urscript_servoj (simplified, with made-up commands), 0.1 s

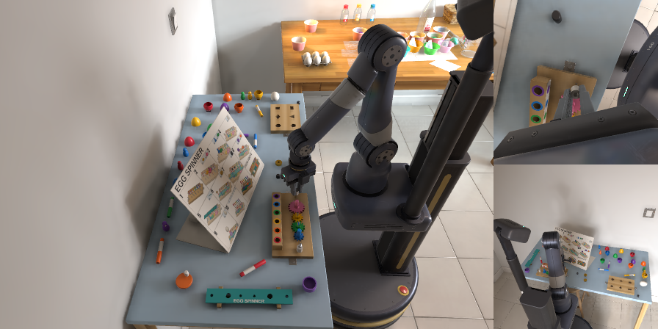R joints -19 16 122 -1 42 79, 320 87 58, 1 -1 -100, -86 -51 0, 16. Torso joints 417. Base. Camera 407 874 957, 8 -71 -70, -100 -6 -5
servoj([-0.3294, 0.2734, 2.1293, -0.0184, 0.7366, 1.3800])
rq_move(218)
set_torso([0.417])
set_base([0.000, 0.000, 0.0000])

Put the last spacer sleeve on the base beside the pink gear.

servoj([-0.3276, 0.2880, 2.1361, -0.0180, 0.7139, 1.3779])
rq_move(255)
set_base([0.000, 0.000, 0.0002])
